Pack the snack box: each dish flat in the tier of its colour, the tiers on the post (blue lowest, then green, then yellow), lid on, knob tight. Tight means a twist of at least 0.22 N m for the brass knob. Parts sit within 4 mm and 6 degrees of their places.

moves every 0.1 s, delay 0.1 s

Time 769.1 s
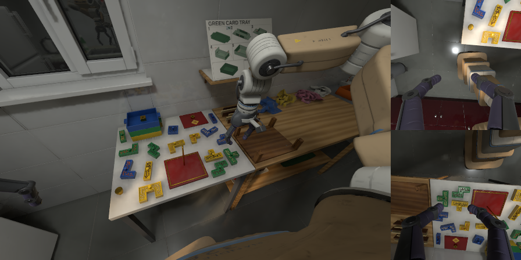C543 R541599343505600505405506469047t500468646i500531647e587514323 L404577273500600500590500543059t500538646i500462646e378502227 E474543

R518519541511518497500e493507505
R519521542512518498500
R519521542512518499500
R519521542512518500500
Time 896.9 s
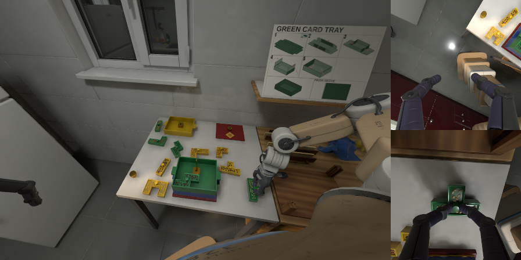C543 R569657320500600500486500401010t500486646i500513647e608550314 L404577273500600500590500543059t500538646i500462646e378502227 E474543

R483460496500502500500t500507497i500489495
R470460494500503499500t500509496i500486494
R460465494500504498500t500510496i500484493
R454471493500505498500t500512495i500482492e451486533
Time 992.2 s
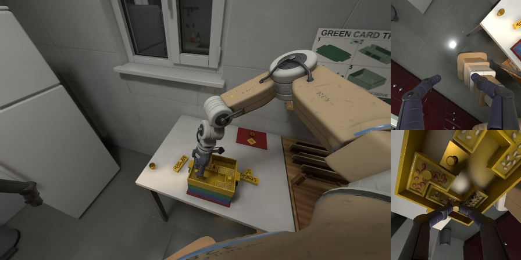C543 R500633328481598497520501402008t500487646i500512646e559533332 L404578273500600500590500543059t500538646i500462646e378502227 E474543

Rt500507497i500489496
Rt500501500i500499500
Rt500498500i500502500
Rt500496500i500504500
hold
Ri500503500
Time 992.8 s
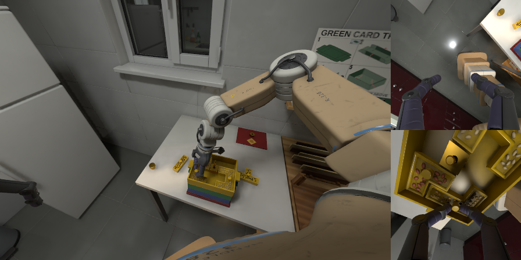C543 R500633328481598496520500402015t500483646i500515646e559533333 L404578273500600500590500543059t500538646i500462646e378502227 E474543

Rt500499500
Rt500499500i500502500
R502495499500501500500t500499500
R503488499500503499500t500499500
R510479499500509497500
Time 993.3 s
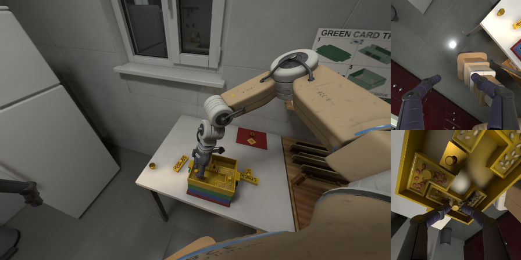C543 R501632328481598497519500402020t500481646i500518646e559532332 L404578273500600500590500543059t500538646i500462646e378502227 E474543

R520473499500519493500
R531472499501529490500e507476496
R541473499502538489500e508476494
R547479500502542491500
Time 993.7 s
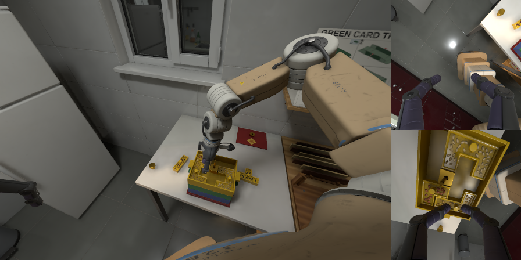C543 R513620328493600503479502402020t500481646i500518646e564522331 L404578273500600500590500543059t500538646i500462646e378502227 E474543

R551487502501544496500
R554495504498544501500
R554503505496542506500
R552511506495542507500
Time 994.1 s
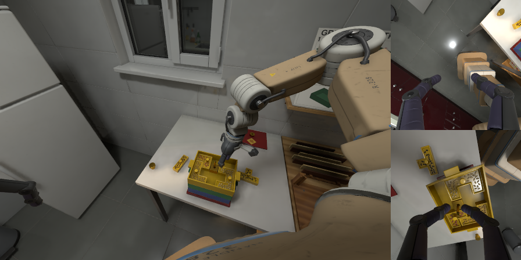C543 R532617330496600505431501428020t500481646i500518646e579521329 L404578273500600500590500543059t500538646i500462646e378502227 E474543

R548518507495542505500
R545523509495543501500
R541527510495543498500
R537532511496541496500e513524493
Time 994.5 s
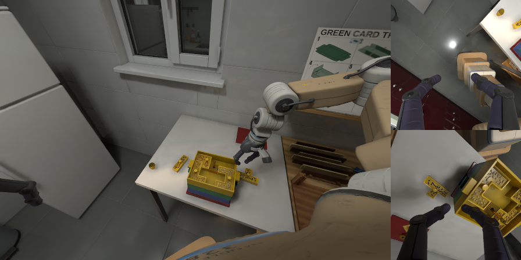C543 R552626334492600501402492484020t500481646i500518646e602531320 L404578273500600500590500543059t500538646i500462646e378502227 E474543

R532536509498537495500
R526538507499530495500
R518538505500521497500
R510533503500513498500
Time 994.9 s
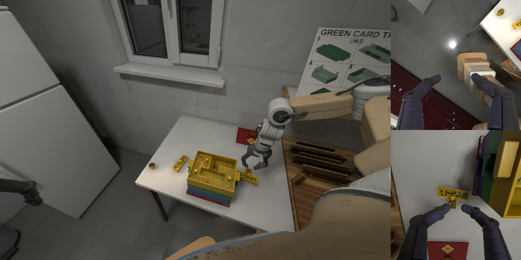C543 R566644338499600499407499537020t500481646i500518646e605542318 L404578273500600500590500543059t500538646i500462646e378502227 E474543

R505525500e494517503
R501515499
R500505498501500500500
hold
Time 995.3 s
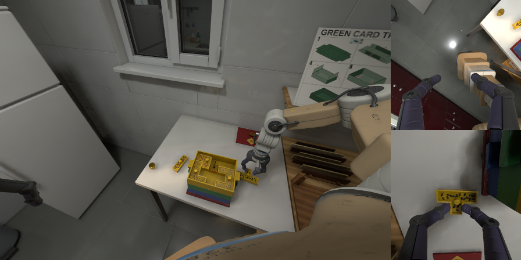C543 R567652338500600499409500541020t500481646i500518646e604547319 L404578273500600500590500543059t500538646i500462646e378502227 E474543

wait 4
R499498499
hold
hold
hold
R499506498
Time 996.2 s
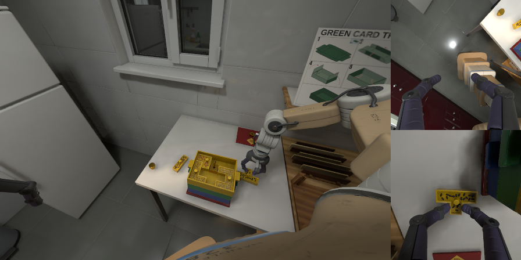C543 R567652338500600500409500542020t500481646i500518646e603547319 L404578273500600500590500543059t500538646i500462646e378502227 E474543

R499514498
R500517499
R500514499
R500507498
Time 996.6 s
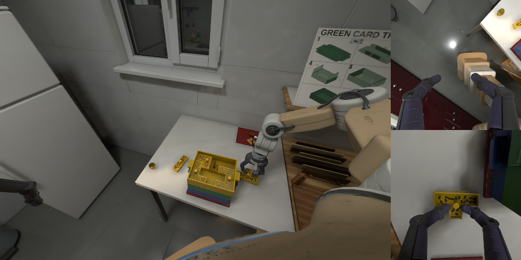C543 R567657338500600500409500542020t500481646i500518646e602549320 L404578273500600500590500543059t500538646i500462646e378502227 E474543

hold
hold
Rt500505500i500496500
hold
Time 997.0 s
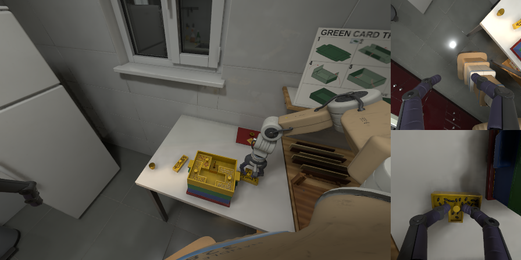C543 R567660338500600500409500542020t500481646i500518646e601550320 L404578273500600500590500543059t500538646i500462646e378502227 E474543

Ri500496500
Rt500505500i500496500
Rt500505500i500500501
Rt500502499i500497499
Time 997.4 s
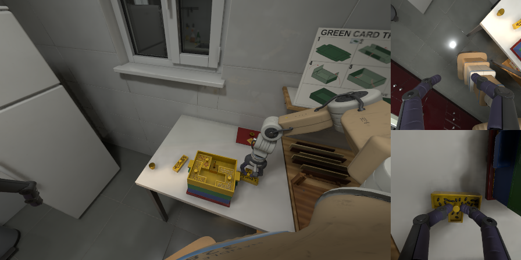C543 R567660338500600500409500542012t500486646i500515647e601550320 L404578273500600500590500543059t500538646i500462646e378502227 E474543

Rt500506497i500488495
Rt500511494i500479490
Rt500514493i500478489
Rt500514493i500478490
Rt500514494
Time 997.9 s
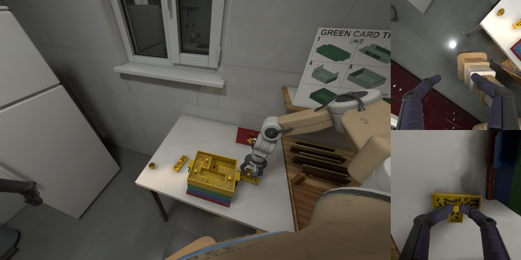C543 R567660338500600500409500542009t500488645i500513646e601550320 L404578273500600500590500543059t500538646i500462646e378502227 E474543

hold
hold
R499490499
R499479499
R499468499500498500500
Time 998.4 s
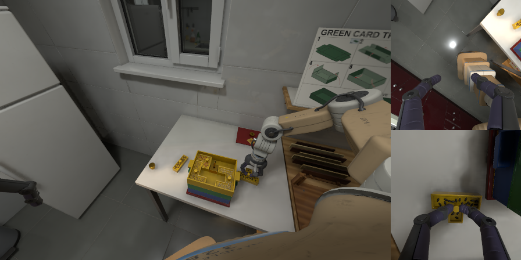C543 R567657338500600500409500541008t500488645i500513646e602549319 L404578273500600500590500543059t500538646i500462646e378502227 E474543

R499458498500495500500
R497452496499490499500
R494448495498483498500e501477501
R490449493496473497500e492477505
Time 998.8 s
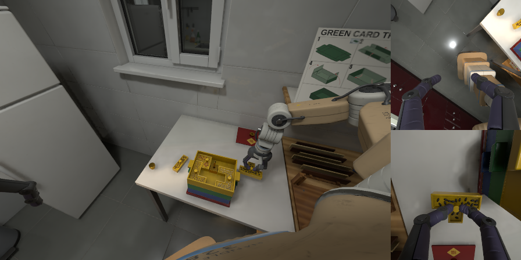C543 R566642337500600500406500534008t500488645i500513646e606543317 L404578273500600500590500543059t500538646i500462646e378502227 E474543

R486452492495463497500e484473510
R485463490494457497500e480475512
R484471489493453497500e474473514
R483479488492452498500e471478514
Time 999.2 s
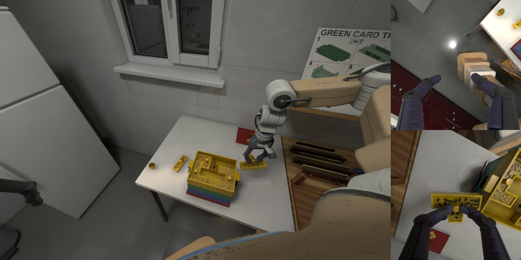C543 R561623335505600495401504485008t500488645i500513646e603532319 L404578273500600500590500543059t500538646i500462646e378502227 E474543

R481483489491452500500e470483513
R480486489491454502500e471482510
R477485489492454504500e473479507
R475485488492454506500
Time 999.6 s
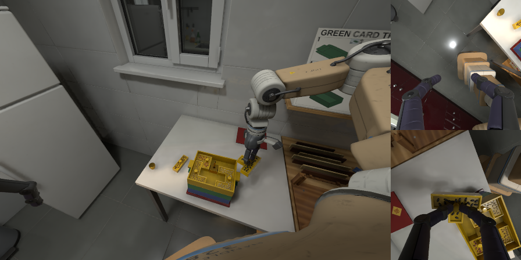C543 R554616330511599489434499425008t500488645i500513646e592524324 L404578273500600500590500543059t500538646i500462646e378502227 E474543

R470486488493453509500
R465487489496455513500
R460488489498455516500
R459491490500454516500
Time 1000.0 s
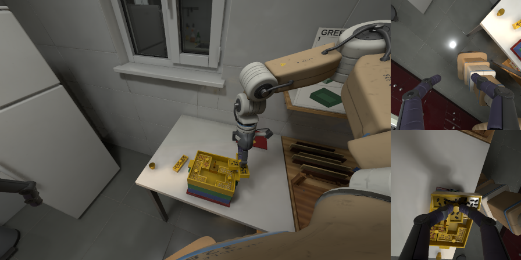C543 R541611326507599487498487401008t500488645i500513646e584518326 L404578273500600500590500543059t500538646i500462646e378502227 E474543

R461497492503454514500
R466506495505454510500
R473515498507454506500
R481523501508457501500
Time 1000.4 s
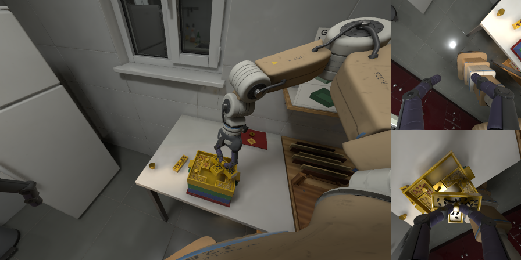C543 R522611323496599491570496428008t500488645i500513646e573519329 L404578273500600500590500543059t500538646i500462646e378502227 E474543

R487528503508462498500e463509506
R492526502506474498500
R497520501503486499500
R500510500
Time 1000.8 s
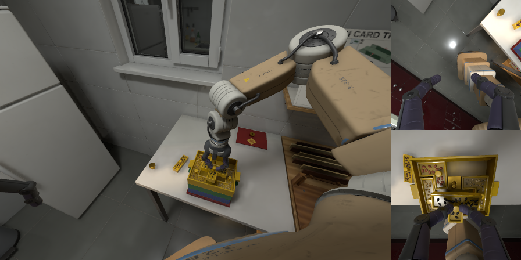C543 R518623324500600499595499468008t500488645i500513646e562523331 L404578273500600500590500543059t500538646i500462646e378502227 E474543

hold
R501498499
hold
hold
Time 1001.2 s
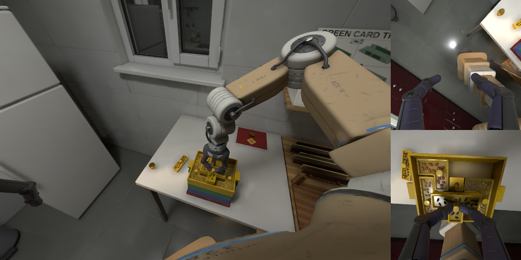C543 R517625325500600499595499470008t500488645i500513646e561524331 L404578273500600500590500543059t500538646i500462646e378502227 E474543

hold
hold
R501499499
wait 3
R501500496501499500500
R501502494
R501505495
